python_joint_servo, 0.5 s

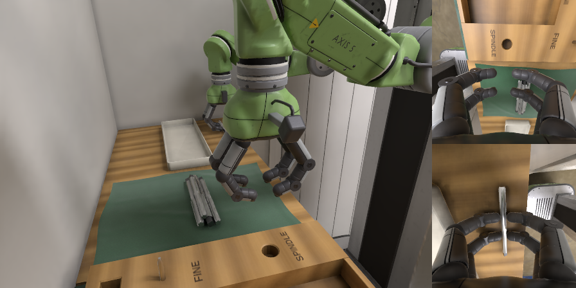R joints 3 -34 66 74 130 135 -51, 412 -215 -3, 0 0 -100, -100 4 0, 9, tips 18 -13 130, 18 12 130, -18 12 130, -18 -12 130. L joints 13 -17 77 55 114 155 -79, 478 291 92, 0 0 -100, 100 0 0, 22, tips 18 19 131, 18 -19 130, -18 -19 130, -18 19 130. Torso joints 692. Base. Camera 599 606 314, -18 -90 -40, -98 21 -5
right.servo_j([0.054, -0.589, 1.158, 1.292, 2.266, 2.356, -0.889])
right.gripper.move(0.009)
right.move_thumb(0.018, -0.013, 0.130)
right.move_index(0.018, 0.012, 0.130)
right.move_middle(-0.018, 0.012, 0.130)
right.move_ring(-0.018, -0.012, 0.130)
left.servo_j([0.233, -0.288, 1.348, 0.953, 1.991, 2.707, -1.382])
left.gripper.move(0.022)
left.move_thumb(0.018, 0.019, 0.131)
left.move_index(0.018, -0.019, 0.130)
left.move_middle(-0.018, -0.019, 0.130)
left.move_ring(-0.018, 0.019, 0.130)
torso.move(0.692)
base.move(0.000, 0.000, 0.000)

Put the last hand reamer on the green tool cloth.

right.servo_j([0.054, -0.590, 1.155, 1.292, 2.267, 2.354, -0.887])
right.gripper.move(0.000)
right.move_thumb(0.018, -0.007, 0.128)
right.move_index(0.018, 0.003, 0.126)
right.move_middle(-0.018, 0.003, 0.126)
right.move_ring(-0.018, -0.002, 0.126)
left.move_index(0.018, -0.020, 0.131)
left.move_middle(-0.018, -0.020, 0.131)
left.move_ring(-0.018, 0.020, 0.131)
